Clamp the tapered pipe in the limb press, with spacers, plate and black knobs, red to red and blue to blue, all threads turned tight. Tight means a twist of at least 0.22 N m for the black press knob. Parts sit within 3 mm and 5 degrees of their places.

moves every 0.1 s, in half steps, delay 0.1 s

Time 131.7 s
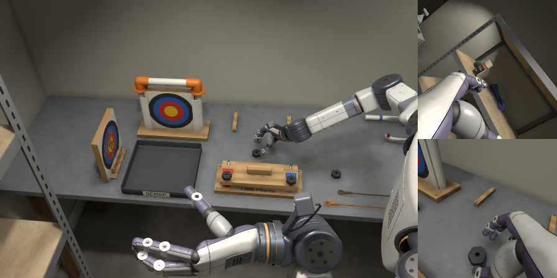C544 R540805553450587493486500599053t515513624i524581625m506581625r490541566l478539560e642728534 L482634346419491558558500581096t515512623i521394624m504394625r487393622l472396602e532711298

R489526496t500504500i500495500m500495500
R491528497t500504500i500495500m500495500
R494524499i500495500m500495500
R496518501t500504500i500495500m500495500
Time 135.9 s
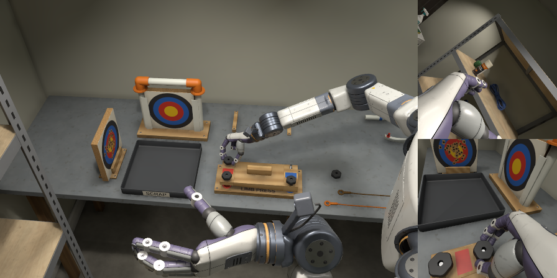C544 R509797529468588466428500570030t515523624i524568626m506567625r490543556l478542551e620726533 L482634346419491558558500581096t515512623i521394624m504394625r487393622l472396602e532711298

R500500498504486497500t500502500i500499500m500499500
R498500498505480495500t499498500i500502500m500502500
R498500498507474493500t499496500i500503500m500504500
R497500496509472492500t499492500i500510500m500510500r500499502l500499501
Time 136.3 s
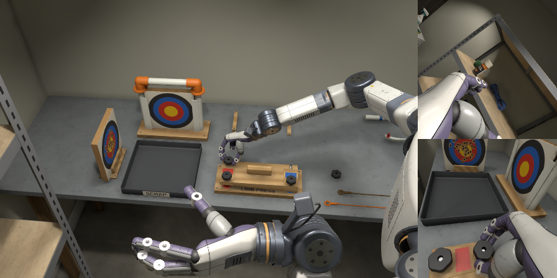C544 R509797529474590466421500561033t515521624i524570626m506569625r490543556l478542551e619724533 L482634347419491558558500581096t515512623i521394624m504394625r487393622l472396602e532711298

R497498496509472494500i499510500m500511500r500497503l501497503
R498498498512472496500t500497500i499507500m500507500r500498506l500499503
R498498500512470496500i500502500m500502500r500499504l501498505
R498500498509470494500i500499500r500500503
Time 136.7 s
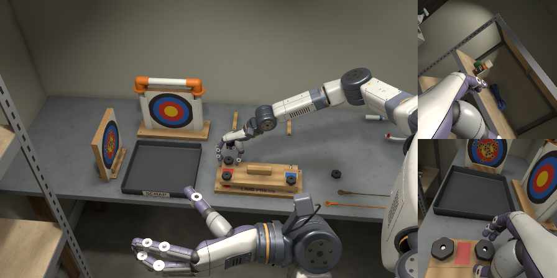C544 R509797529485594469410500543050t515515624i523579626m507579625r490540560l478540554e615721533 L482634346419491558558500581096t515512623i521394624m504394625r487393622l472396602e532711298

R496498501510474496500m500499500r500500502l500500502
R486500502506484499500r500500502l500500502
R478500504502494500500r500500502
R473502498r500500502
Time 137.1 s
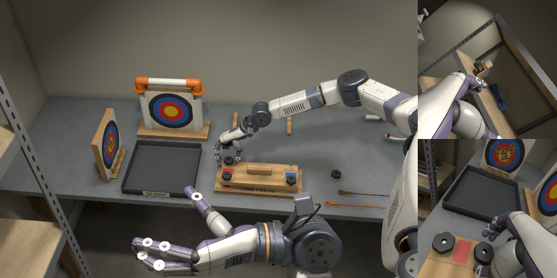C544 R507797529491595471404500528048t515515624i524578626m507579625r490540563l478540557e612721532 L482634346419491558558500581096t515512623i521394624m504394625r487393622l472396602e532711298

R472500490r500500502l501500502
R470500489r500500502
R469500495t502510501
R469500507t500512500e472498488
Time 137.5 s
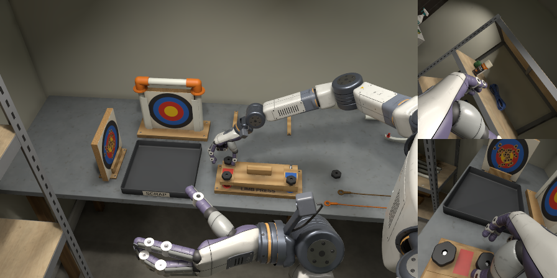C544 R502797527492595471404500528057t516506624i524578626m507578625r490540565l479539559e606722530 L482634346419491558558500581096t515512623i521394624m504394625r487393622l472396602e532711298

R473500519t498515500e474500488
R482500529t495515499
R496502537502500500500t492514499
R510504535t490507499
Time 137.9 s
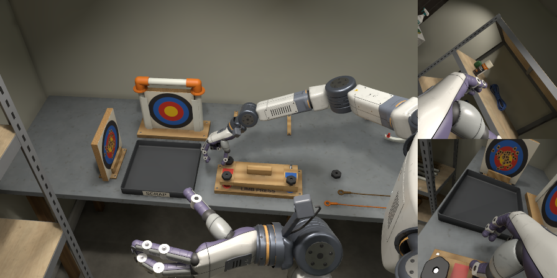C544 R497797530491595471404500528043t522521624i524578626m507578625r490540566l479539559e601723527 L482635346419491558558499581096t515512623i521394624m504394625r487393622l472396602e532711298

R521506529t490500500
R528504520t491494500
R532504507t493490501
R529506493t496487501
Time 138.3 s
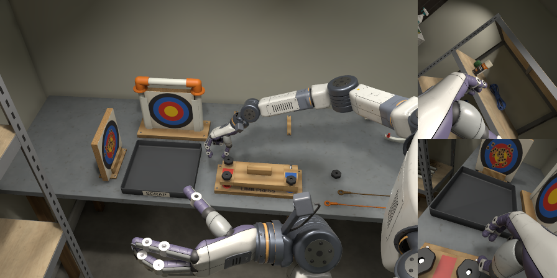C544 R500797535492596472404500528035t512529623i524578626m507578625r490540566l479539559e603723528 L482634347419491558559500581096t515512623i521394624m504394625r487393622l472396602e532711298

R526506484t500485502
R516504475t503485501
R507502468t506487501
R495502466t509491501
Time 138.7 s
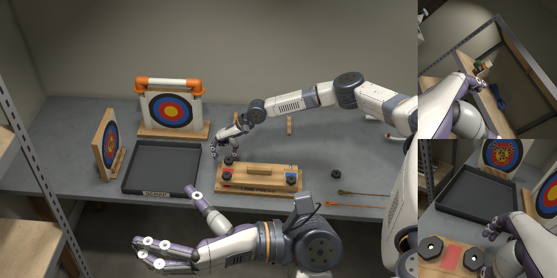C544 R505797532492596472404500528049t505514623i524578626m507578625r490540566l479539559e608722531 L482634347419491558559500581096t515512623i521394624m504394625r487393622l472396602e532711298

R483500472t511497501
R475500482t511502501
R473500494t509507501
R472498504t506511501
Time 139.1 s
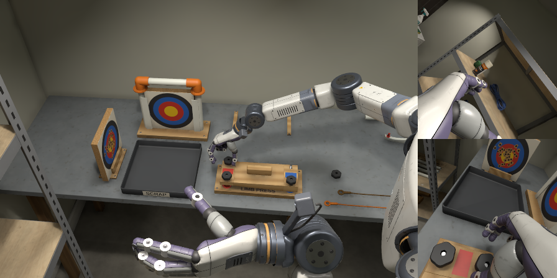C544 R502798528492596472404500527061t516503624i524578626m507578625r490540566l479539559e606722530 L482634346419491558558500581096t515512623i521394624m504394625r487393622l472396602e532711298

R474498516t502514500
R484498525t498515500
R495500533t493515499
R508502535t490510499
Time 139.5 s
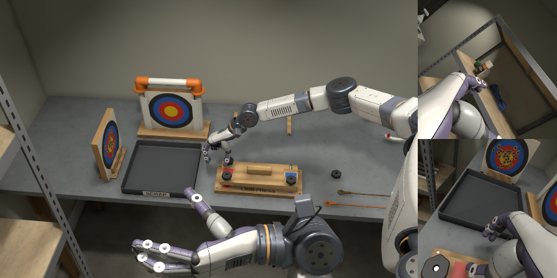C544 R497797529492595471404500528049t527515624i524578626m507578625r490540566l479539559e601724527 L482634346419491558558499581096t515512623i521394624m504394625r487393622l472396602e532711298

R519506531t488504500
R528506522t489498501e520494511
R532508509t488492501e525492514
R532508497t489486502e527492516
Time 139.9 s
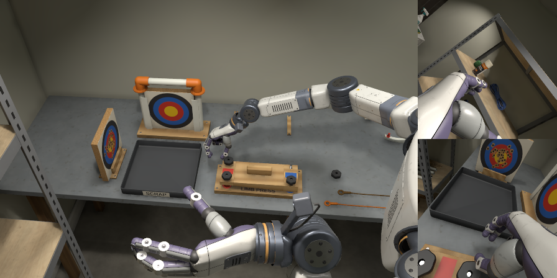C544 R500797535491595472404500528032t519532622i524578626m507578625r490540566l479539559e603723528 L482634347419491558559500581096t515512623i521394624m504394625r487393622l472396602e532711298

R530508485t491480502
R522508474t496477503
R511508466t502479502
R495504468t506486501
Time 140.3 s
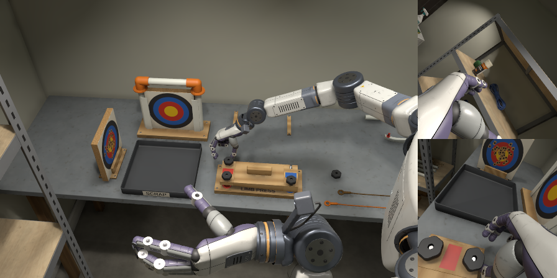C544 R505798532492596472404500528048t503515623i524578626m507578625r490540566l479539559e608722531 L482634347419491558559500581096t515512623i521394624m504394625r487393622l472396602e532711298

R484500474t510493500
R477500483t509500500
R475500494t509505500
R475500506t507510501
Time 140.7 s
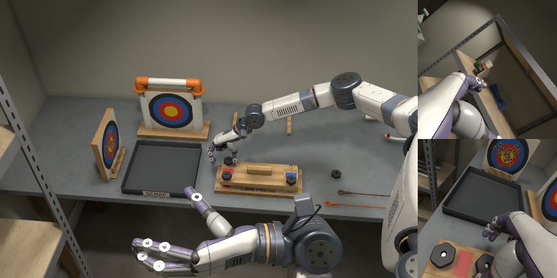C544 R502798527492596472404500528062t513502624i524578626m507578625r490540566l479539559e606722530 L482634346419491558558500581096t515512623i521394624m504394625r487393622l472396602e532711298

R477498518t503513500
R482498525t498516500
R491498534t495518500
R506500538t490516500
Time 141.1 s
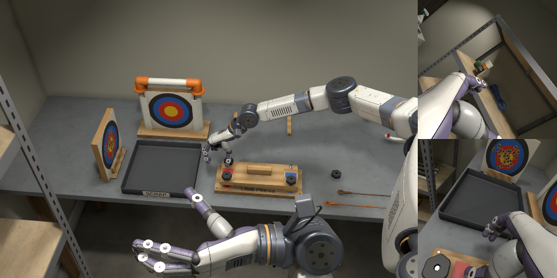C544 R497798529492595471404500528054t527510624i524578626m507578625r490540566l479539559e601724527 L482634346419491558558499581096t515512623i521394624m504394625r487393622l472396602e532711298

R520504535t487509500
R528506526t486502500
R534508511t487495500
R534508497t490489501
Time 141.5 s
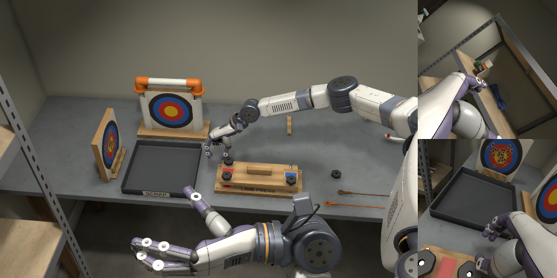C544 R500797535491596472404500528033t517531622i524578626m507578625r490540566l479539559e603724528 L482634347419491558559500581096t515512623i521394624m504394625r487393622l472396602e532711298

R528508485t494484502
R518506475t499481502
R509506468t503483502e507490505
R497504466t507486502
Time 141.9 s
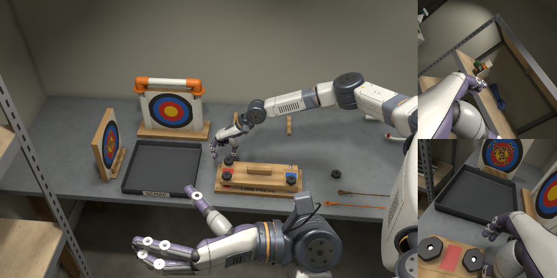C544 R504797533492596472404500528046t503518623i524578626m507578625r490540566l479539559e608723530 L482634347419491558559500581096t515512623i521394624m504394625r487393622l472396602e532711298

R485502472t510493501
R477502481t513500501
R474500488500498500500t512506501
R476498476500484500500t510511501
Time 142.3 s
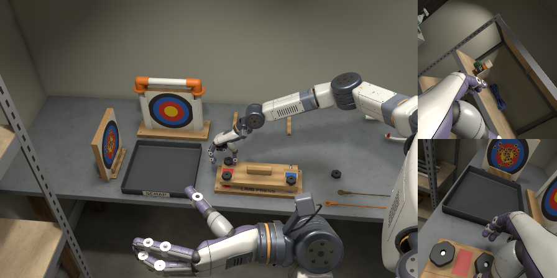C544 R502798528493596472404500527062t513502624i524578626m507578625r490540566l479539559e606722530 L482634346419491558558500581096t515512623i521394624m504394625r487393622l472396602e532711298

R486498466500470502500t505514501
R518500475500464500500t502512500
R548502498500462500500t497505500
R547500529500462500500t496501500
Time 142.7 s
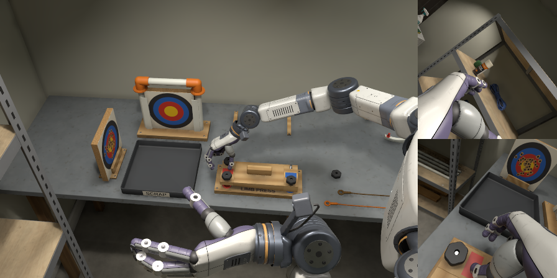C544 R503798522499596471400500506048t520515625i524578626m507578625r490540566l479539559e604725528 L481635346419491558558500581096t515512623i521394624m504394625r487393622l472396602e532711298

R531500544500464500500
R511500529498478500500t498499500
hold
hold
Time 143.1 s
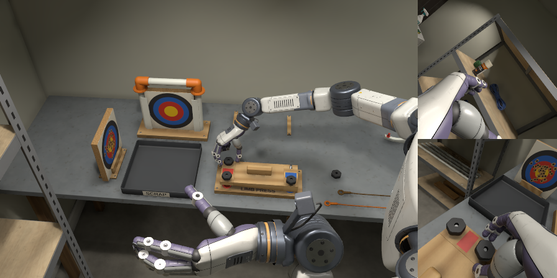C544 R509798529504595471401500485048t516515625i524578626m507578625r490540566l479539559e604727527 L482634347419491558558500581096t515512623i521394624m504394625r487393622l472396602e532711298

R502500500
Rt500505500i500494500m500495500
R500500502502504500500
R498500500502510500500t500505500i500494500m500495500
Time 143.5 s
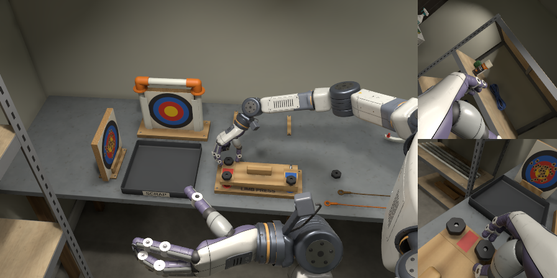C544 R509798529504596471401500486044t515517625i524576626m506576626r490540566l479539559e604727527 L482634346419491558558500581096t515512623i521394624m504394625r487393622l472396602e532711298

R500500502500518500500t500505500i500494500m500495500
R502500502500524500500t500504500i500494500m500495500
R502500502500528500500t500505500i500493500m500495500e521480517
R502500502500534500500t500500499i500499500m500494500
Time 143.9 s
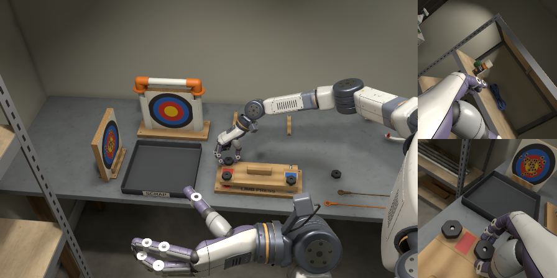C544 R508798529500596471400500500033t515522625i524569626m506570626r490540566l479539559e608726529 L482634346419491558558500581096t515512623i521394624m504394625r487393622l472396602e532711298

R502500502500540500500t501508499i499495499m500496499
R504500499500544500500t502522494i498488496m499491496r500500498l500500498
R506500499500546500500t504534488i498482494m499485493r500500497e516482512
R504500499500546500500t504535487i498481494m499483493l501500497e519506503
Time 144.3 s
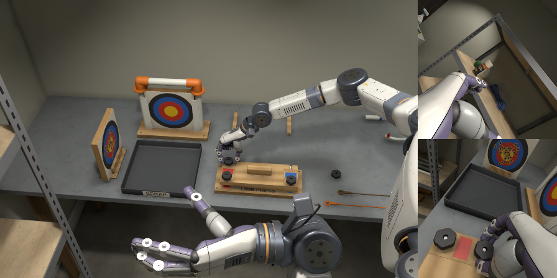C544 R509798529492596473405500530030t514524624i524568626m506569626r490540565l479539559e611720533 L482634346419491558558500581096t515512623i521394624m504394625r487393622l472396602e532711298

R504500499500548500500t505533488m499483493r500500497e520526497
R504500499500552500500t506534487i496480493m499481492r500500497l501501498
R502500500500558500500l500500498
R502500502500562500500t508533487r500500497l500500498
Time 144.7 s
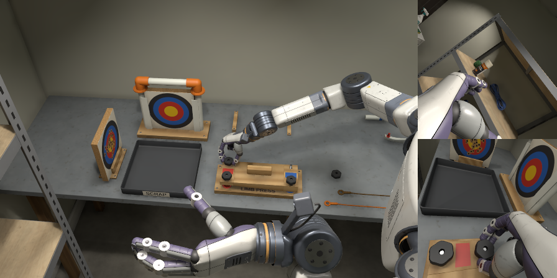C544 R509798529482596477422500562028t512526624i525568626m506569625r490540561l479540556e615724532 L482634347419491558558500581096t515512623i521394624m504394625r487393622l472396602e532711298

R504500501500562502500
R504500501500562502500r500501497l500501498
R504500501500562500500
R502500500500562500500e460520476
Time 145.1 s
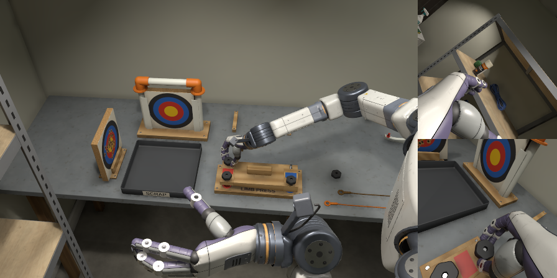C544 R509798528473596488457500590028t512526624i524568626m506569625r490541558l479540553e613730529 L482634346419491558558500581096t515512623i521394624m504394625r487393622l472396602e532711298

R504500501500558500500t510534487r500501498l500501498
R504500501500544498500
R504500501500530498500t513533487
R502500502500490502500t514534487r499501499
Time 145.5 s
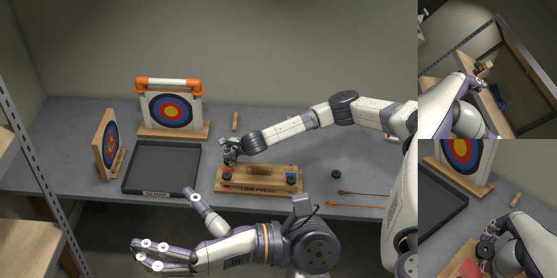C544 R509798528471596497492500600027t509526623i525567626m506569625r490542556l478541551e605734524 L481635346419491558558500581096t515512623i521394624m504394625r487393622l472396602e532711298

hold
hold
hold
Rt512534486r500501500
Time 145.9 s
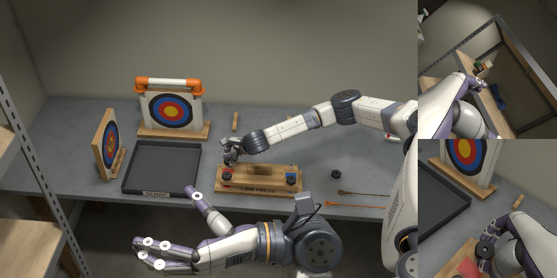C544 R509798528470595495485500599028t512525624i524567626m506569625r489542556l478541551e607734524 L482634347419491558558500581096t515512623i521394624m504394625r487393622l472396602e532711298

Rt507520494i498489496m500490496
R502498500500500500500t501502500i500499500m500499500r500499500
R500496500t500498500i500502500m500502500r500499500
R500496500t500496500i500504500m500504500
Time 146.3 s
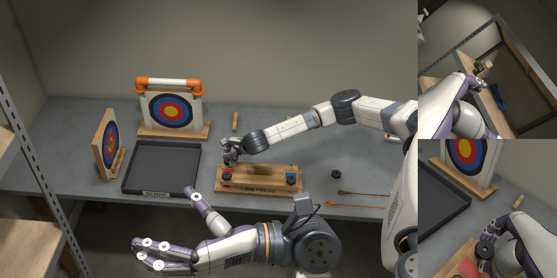C544 R509798528470595495484500599030t512524624i525568626m506570626r490542556l478541551e607734525 L482634347419491558558500581096t515512623i521394624m504394625r487393622l472396602e532711298

R504488499t501492500i499509500m500509500r500500502l500499501
R510468498500500502500t503486500i500515499m500513500r500500504l500499503
R528454498499498506500t503490500i499510500m500508500r500499503
R558452497498496512500t502495500r500499506l501499505e569472537
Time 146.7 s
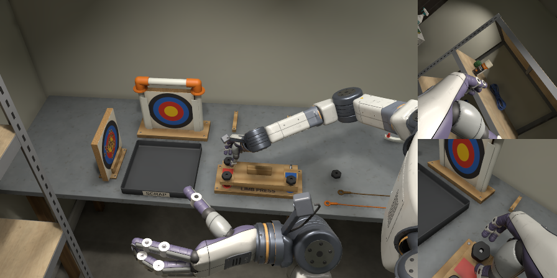C544 R510793528469595496484499599052t513514624i525580626m506580626r490542559l478540553e608733526 L482634346419491558558500581096t515512623i521394624m504394625r487393622l472396602e532711298

R584466494496494515500t501500500i499500500e596468541
R598482494497492517500r500499504l500500503e609468535
R602496494495492517500i500499500r500500502l500500502e614464528
R606508493495492517500t500501500r500500502e613458520
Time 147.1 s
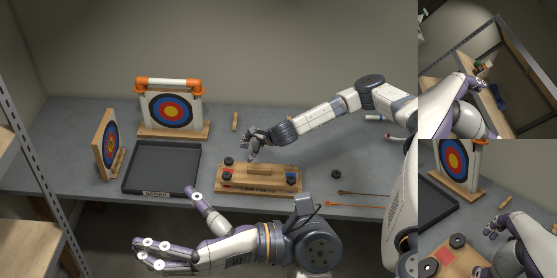C544 R529787527458591492480499598055t515511624i524582625m506582626r490540564l478540557e627727534 L482634347419491558559500581096t515512623i521394624m504394625r487393622l472396602e532711298

R606514493497492517500r500500502l501499502e605454511
R606516493496492513500l501500501e592446505
R606518493497492509500l501500501
R609520495498492502500
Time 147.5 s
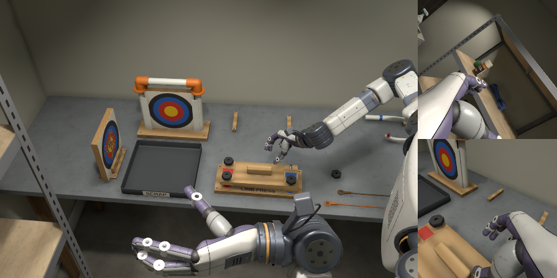C544 R552789526449585487474500597055t515512624i524581626m506582626r490540566l479539559e650717537 L482634346419491558559500581096t515512623i521394624m504394625r487393622l472396602e532711298

R606522493500492498500
R604520493501492494500
R600520494502492489500
R596520495504492485500
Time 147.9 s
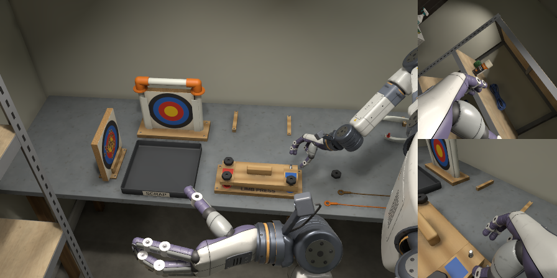C544 R575794524452586484469500595055t515512624i524581626m506582626r490540566l479539559e663703536 L482634346419491558559500581096t515512623i521394624m504394625r487393622l472396602e532711298

R594520493505492483500
R590520494507494481500
R586522494507494481500
R582524495505494483500
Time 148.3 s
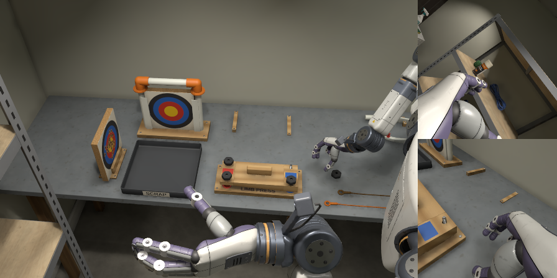C544 R596798523465593486464500593055t515512624i524581626m506582626r490540566l479539559e668694535 L482634346419491558558500581096t515512623i521394624m504394625r487393622l472396602e532711298

R570524495504494487500
R550524496503496491500
R530520499503498495500
R512510500
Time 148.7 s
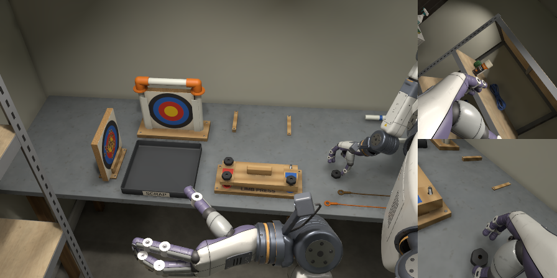C544 R610804522473595488460500592055t515512624i524581626m506582626r490540566l479539559e669691535 L482634346419491558558500581096t515512623i521394624m504394625r487393622l472396602e532711298

R502502500500500498500
hold
hold
R498514500t500505500i500495500m500495500
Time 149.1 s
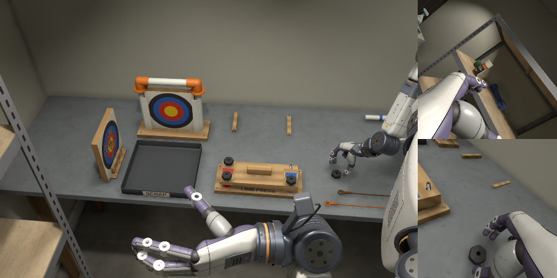C544 R611804522474596488460500592055t515512624i524581626m506582626r490540566l479539559e668691535 L482634346419491558558500581096t515512623i521394624m504394625r487393622l472396602e532711298

R496528501
R496532499500500502500t500505500i500495500m500495500
R496530499t500504500i500494500m500495500
R496524499t500504500i500494500m500495500
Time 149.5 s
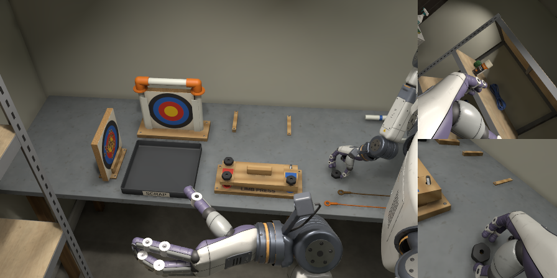C544 R610810522473596488460500592045t515517624i524576626m506577625r490540566l479539559e668696535 L482634347419491558558500581096t515512623i521394624m504394625r487393622l472396602e532711298

R498514498i500494500m500495500
Rt500504500i500494500m500495500
R500502500t500504500i500494500m500495500
Rt500504500i500494500m500495500
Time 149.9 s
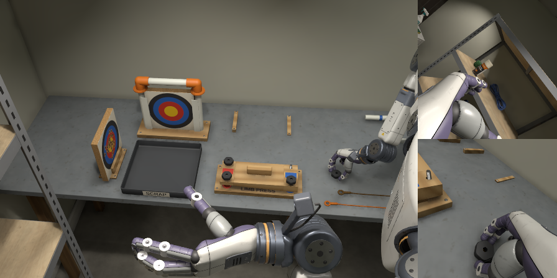C544 R609812522473596488460500592034t515521624i524569626m506570626r490540566l479539559e667700535 L482634346419491558558500581096t515512623i521394624m504394625r487393622l472396602e532711298

Rt500499500i500499500m500494500
Rt500505499i499497499m500498499
R498498500t501512498i499494498m500497498r500500498l500500498
R494488501500498500500t501518496i499492497m500496497r500500497
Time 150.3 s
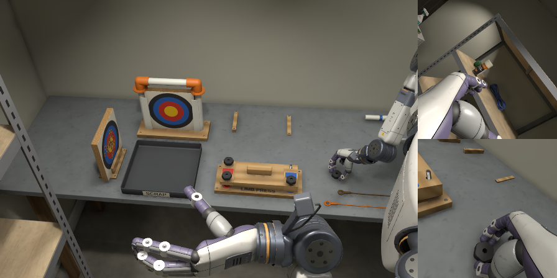C544 R609813522473596489460500592032t515520624i524566626m506567626r490540566l479539559e667700535 L482634346419491558558500581096t515512623i521394624m504394625r487393622l472396602e532711298

R488476500500496500500t501513497i499494498m500496498l501500497
R472464501500490500500t501513497i499493498m500494498r500500497
R453456499500484498500r500500497l501501498
R436452502500478498500i499492498l500500498
